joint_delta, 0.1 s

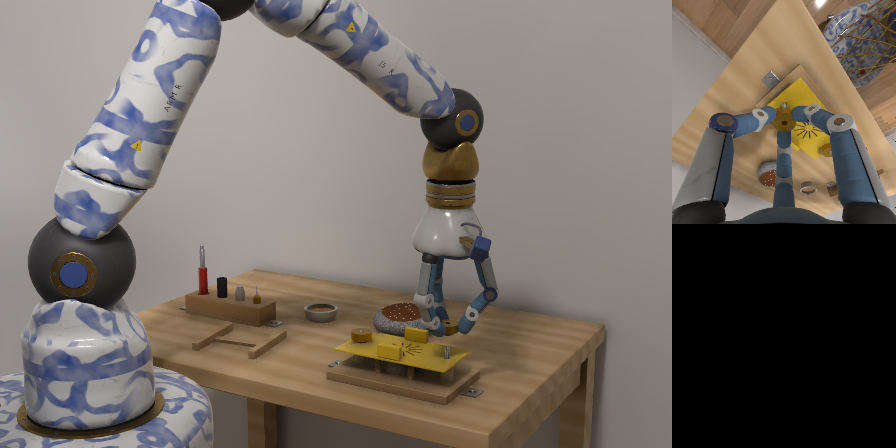R joints 54 21 16 107 -6 53 -143, 389 -282 88, 1 0 -100, -30 95 0, 21, tips 0 -19 146, 16 9 146, -16 9 146. Torso joints 481. Base. Camera -644 -755 454, 83 51 -21, 52 -85 -1

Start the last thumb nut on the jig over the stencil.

R499504499504498491501485t500510495i484492491m515493492 B500500500
